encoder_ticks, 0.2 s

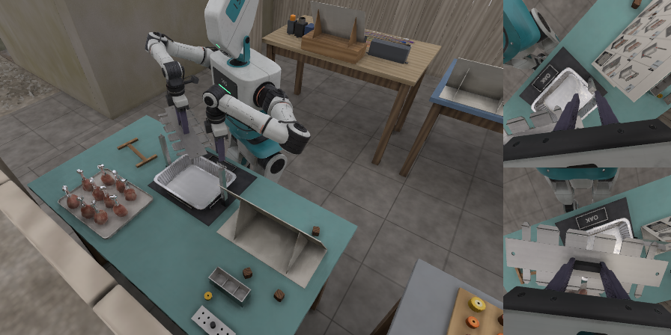R joints 117 8 -92 91 -64 91 -88, 382 31 305, 0 -1 -100, 15 99 -1, 60. L joints 110 65 -83 123 -68 106 45, 340 270 299, 0 0 -100, 30 95 0, 38. Torso joints 387. Base. Camera 740 1065 1091, -40 -59 -70, -82 57 -1
3376,2135,999,3083,1324,3088,1042,60,3304,2786,1108,3447,1276,3259,2555,38,387,0,0,2048

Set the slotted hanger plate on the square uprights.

3352,2053,1028,3056,1301,3088,911,50,3304,2787,1108,3448,1277,3258,2554,38,387,0,0,2048
